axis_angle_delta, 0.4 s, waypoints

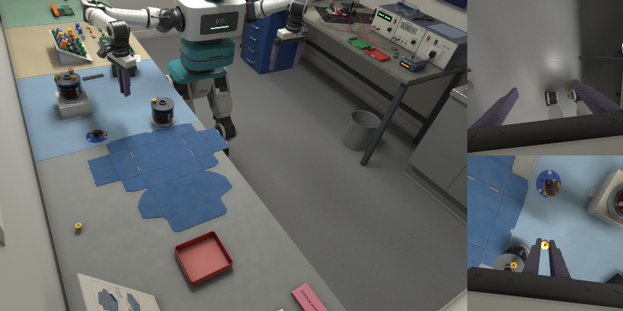R 328 -529 149, 0 0 -100, -96 -29 0, 18. L 490 155 235, 0 0 -100, 0 -100 0, 128. Base. Camera 1541 -822 948, -59 44 -68, 50 86 11

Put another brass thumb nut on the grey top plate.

right position: 4.2 6.6 1.2; rotation: 0.01 0.01 1.00 26.8; gripper: 0.0
left position: 0.0 0.0 0.0
base: 0.0 0.0 0.0
